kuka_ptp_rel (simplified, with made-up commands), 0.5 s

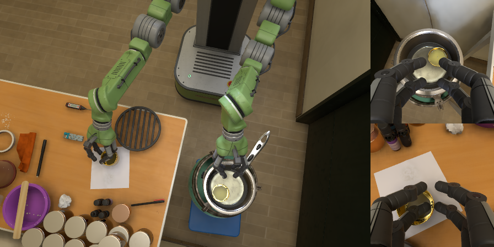R joints 12 16 65 26 24 -79 109, 752 -331 745, 63 -10 -77, -15 -99 0, 11, tips 18 -15 144, 18 12 145, -18 11 144, -18 -11 145. L joints -13 21 54 55 125 115 -107, 709 125 835, 60 16 -79, 25 -97 -1, 18, tips 18 17 147, 18 -17 146, -18 -17 147, -18 17 147. Torso joints 453. Camera 803 8 1691, -25 -6 -97, -22 98 -1

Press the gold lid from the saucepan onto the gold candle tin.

R: PTP_REL {A1 0.01, A2 0.14, A3 1.38, A4 -0.09, A5 0.62, A6 -1.73, A7 0.67}
R: GRIP(20.7)
R: SET_thumb({thumb_x 0.0, thumb_y 1.0, thumb_z 0.8})
R: SET_index({index_x 0.0, index_y -0.8, index_z 0.1})
R: SET_middle({middle_x 0.0, middle_y 0.5, middle_z 0.3})
R: SET_ring({ring_x 0.0, ring_y -0.5, ring_z 0.3})
L: PTP_REL {A1 4.48, A2 11.20, A3 -14.78, A4 -7.74, A5 10.95, A6 -16.88, A7 7.32}
L: GRIP(18.2)
